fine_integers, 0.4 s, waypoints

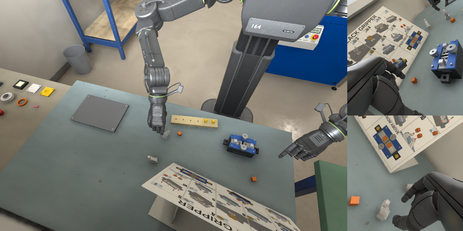R 553 -312 74, 0 0 -100, 97 25 0, 16, tips 12 20 104, 13 59 106, 6 37 62, -8 34 56, -18 32 50. L 526 133 103, 13 -18 -97, -68 70 -22, 46, tips 12 1 104, 13 -79 106, 5 -37 62, -8 -34 55, -18 -33 50. Base. Camera 855 -162 677, -52 -17 -84, -30 95 -1
55273,-31167,7409,-19271,-24748,20,1555,1203,1963,10426,1294,5890,10570,556,3667,6227,-817,3393,5583,-1772,3244,4983,52610,13317,10275,-11578,28426,-3386,4614,1248,80,10436,1267,-7934,10553,533,-3653,6223,-813,-3406,5547,-1830,-3305,4980,0,0,0

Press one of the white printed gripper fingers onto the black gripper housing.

55073,-30364,6386,-19288,-24734,-4,1539,1216,1957,10427,1282,5888,10570,550,3704,6153,-818,3396,5582,-1753,3245,4996,52607,13307,10272,-11583,28428,-3387,4624,1243,82,10433,1271,-7916,10551,534,-3645,6214,-814,-3411,5498,-1819,-3305,4984,10,1,-1
